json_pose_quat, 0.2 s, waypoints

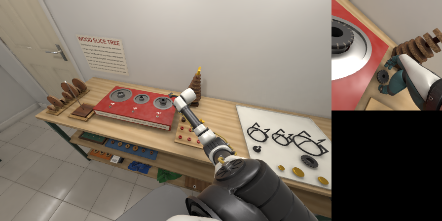R 506 -530 33, 0 0 -100, 68 -73 0, 59, tips 15 10 124, 24 84 126, 6 84 126, -10 40 66, -21 39 60. Base. Head -36 41. Camera 90 -54 611, 57 -43 -70, -58 -81 3
{"arm": {"position": [0.506, -0.530, 0.033], "rotation": [0.000, 0.930, 0.367, -0.001], "gripper": 0.059, "thumb": [0.015, 0.010, 0.124], "index": [0.024, 0.084, 0.126], "middle": [0.006, 0.084, 0.126], "ring": [-0.010, 0.040, 0.066], "little": [-0.021, 0.039, 0.060]}, "base": [0.000, 0.000, 0.000], "head": [-0.620, 0.723]}

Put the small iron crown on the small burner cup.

{"arm": {"position": [0.506, -0.530, 0.020], "rotation": [0.001, 0.930, 0.367, -0.001], "thumb": [0.014, 0.010, 0.125], "middle": [0.007, 0.083, 0.125], "little": [-0.021, 0.039, 0.059]}}
